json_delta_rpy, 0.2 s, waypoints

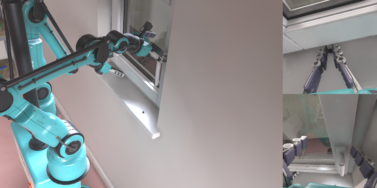R 498 -103 364, 92 15 -36, 1 -93 -36, 116. L 503 235 24, 80 0 -60, 0 -100 0, 14. Camera -192 -942 947, 46 64 -61, 84 -54 7

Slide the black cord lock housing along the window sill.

{"right": {"position": {"x": 0.0, "y": 0.1, "z": 0.1}, "rotation": {"roll": 0.0, "pitch": -0.1, "yaw": 0.0}}, "left": {"position": {"x": -0.9, "y": -1.6, "z": 7.3}, "grip": 0.09}}
